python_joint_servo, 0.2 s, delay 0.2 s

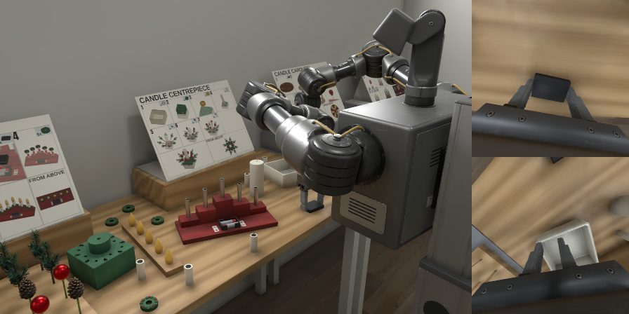R joints 111 20 -118 94 -68 19 -1, 559 -181 891, 0 1 -100, 28 96 0, 30. L joints 99 -12 -111 98 -66 5 18, 403 -63 796, 0 0 -100, -4 -100 0, 64. Torso joints 642. Base. Camera -416 854 1432, 75 -55 -36, -60 -80 -2
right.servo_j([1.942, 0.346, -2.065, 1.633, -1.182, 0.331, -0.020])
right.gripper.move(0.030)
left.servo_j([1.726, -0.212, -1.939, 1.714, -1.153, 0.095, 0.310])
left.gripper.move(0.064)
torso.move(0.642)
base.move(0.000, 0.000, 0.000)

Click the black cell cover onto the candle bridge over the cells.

right.servo_j([1.942, 0.346, -2.065, 1.634, -1.182, 0.330, -0.019])
left.servo_j([1.766, -0.200, -1.904, 1.738, -1.174, 0.129, 0.324])
left.gripper.move(0.054)
